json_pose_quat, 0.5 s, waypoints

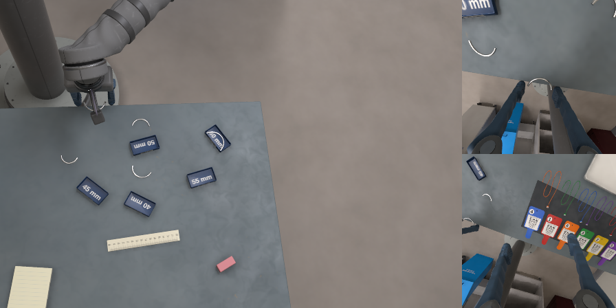R 420 -341 207, 0 0 -100, 2 -100 0, 124. L 465 -13 7, -15 9 -99, -51 -86 0, 63. Camera 982 -226 1110, -18 34 -92, 60 78 17
{"right": {"position": [0.420, -0.341, 0.207], "rotation": [0.001, 1.000, 0.011, -0.001], "gripper": 0.124}, "left": {"position": [0.465, -0.013, 0.007], "rotation": [0.022, -0.961, 0.262, 0.083], "gripper": 0.063}}

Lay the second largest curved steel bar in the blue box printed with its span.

{"right": {"rotation": [0.000, 1.000, 0.011, -0.002]}, "left": {"position": [0.465, -0.013, 0.005], "rotation": [0.023, -0.961, 0.262, 0.082], "gripper": 0.047}}
